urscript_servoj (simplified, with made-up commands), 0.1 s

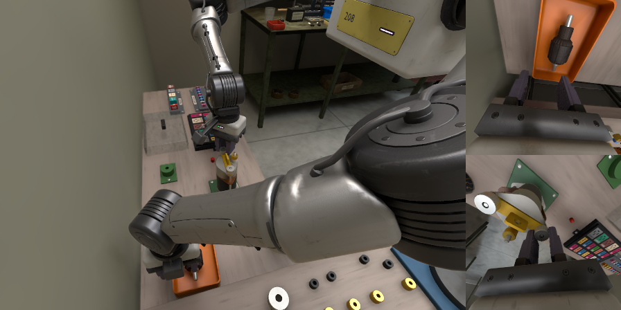R joints 76 16 -109 101 71 -71 44, 420 -2 164, 0 0 -100, 73 -68 0, 21. L joints 78 31 -120 68 -86 53 -54, 589 264 101, 0 0 -100, -100 4 0, 50. Torso joints 525. Base. Camera 542 468 591, -21 -69 -69, -96 27 3
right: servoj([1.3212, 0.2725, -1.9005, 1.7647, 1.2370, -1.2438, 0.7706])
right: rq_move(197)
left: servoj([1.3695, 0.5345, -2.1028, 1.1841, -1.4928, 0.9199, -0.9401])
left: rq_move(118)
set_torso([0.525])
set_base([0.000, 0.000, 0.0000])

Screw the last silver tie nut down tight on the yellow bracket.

right: servoj([1.2869, 0.2750, -1.8600, 1.7624, 1.2178, -1.2781, 1.1027])
right: rq_move(254)
left: servoj([1.3687, 0.5338, -2.1026, 1.1822, -1.4925, 0.9195, -0.9411])
